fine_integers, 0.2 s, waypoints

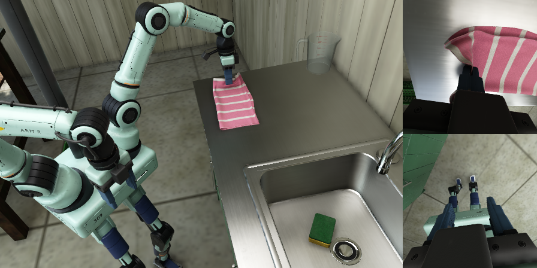R 275 -99 1092, 0 0 -100, 0 -100 0, 59. L 137 601 959, 7 -8 -99, 65 -75 10, 3. Camera 792 -337 1733, -50 54 -68, 80 59 -12
27482,-9861,109204,-31397,-38,-3,5903,13685,60052,95932,28518,10681,549,293

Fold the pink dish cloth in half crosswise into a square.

27530,-9915,109227,-31407,54,59,5903,15454,57631,100932,29391,11016,1,244
